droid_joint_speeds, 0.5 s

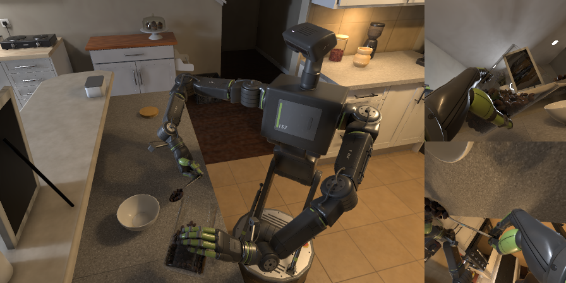R joints 87 83 -103 106 -42 53 -86, 419 -252 1036, 13 99 -3, 8 -4 -100, 0, tips 16 37 124, 24 49 125, 7 48 123, -10 43 56, -22 41 51. L joints 74 3 -115 36 -105 -55 -141, 674 -106 1059, 41 -88 -24, -29 12 -95, 96, tips 19 14 122, 19 -111 120, 3 -109 124, -13 -109 119, -28 -103 103. Torso joints 474. Camera 1005 161 1727, -69 -42 -60, -52 85 0

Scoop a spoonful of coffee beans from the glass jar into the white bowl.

[-0.10, 0.00, -0.04, -0.05, -0.04, -0.38, 0.19, 1.00, 0.000, 0.000, 0.000, 0.000, 0.000, 0.000, 0.000, 0.000, 0.000, 0.000, 0.000, 0.000, 0.000, 0.000, 0.000, 0.00, 0.00, 0.00, 0.00, 0.00, 0.00, 0.00, 0.03, 0.000, 0.000, 0.000, 0.000, 0.000, 0.000, 0.000, 0.000, 0.000, 0.000, 0.000, 0.000, 0.000, 0.000, 0.000, 0.000]
